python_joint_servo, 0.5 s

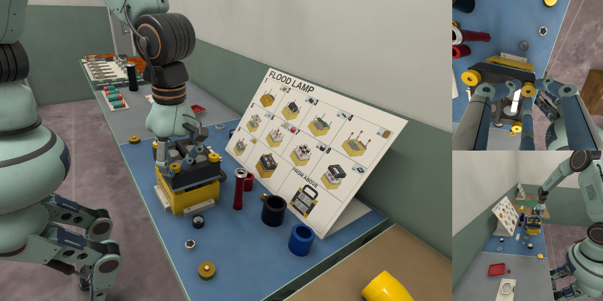R joints 55 25 103 11 47 135, 271 -398 139, 1 1 -100, -96 29 0, 26, tips 0 -20 146, 18 11 146, -18 10 146. Torso joints 255. Base. Camera 124 -820 459, 46 71 -53, 85 -52 5
arm.servo_j([0.957, 0.443, 1.797, 0.186, 0.823, 2.361])
arm.gripper.move(0.026)
arm.move_thumb(0.000, -0.020, 0.146)
arm.move_index(0.018, 0.011, 0.146)
arm.move_middle(-0.018, 0.010, 0.146)
torso.move(0.255)
base.move(0.000, 0.000, 0.000)

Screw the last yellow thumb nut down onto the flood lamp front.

arm.servo_j([0.958, 0.440, 1.800, 0.189, 0.819, 1.244])
arm.gripper.move(0.029)
arm.move_thumb(0.000, -0.022, 0.146)
arm.move_index(0.020, 0.012, 0.146)
arm.move_middle(-0.019, 0.011, 0.146)
